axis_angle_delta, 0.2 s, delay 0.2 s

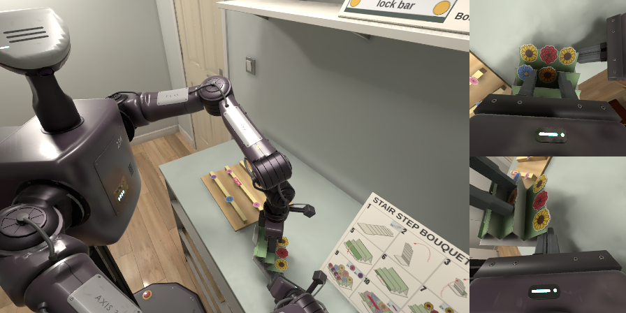R 526 -80 48, -19 84 -51, 77 -19 -61, 0. L 519 -19 122, -1 -1 -100, -24 -97 1, 42. Base. Camera 416 -489 787, 0 81 -59, 100 -3 -4

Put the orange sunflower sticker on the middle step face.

right position: 0.0 0.0 0.0; rotation: -0.98 0.04 -0.22 0.1; gripper: 0.0
left position: -0.2 -0.9 0.3
base: 0.0 0.0 0.0
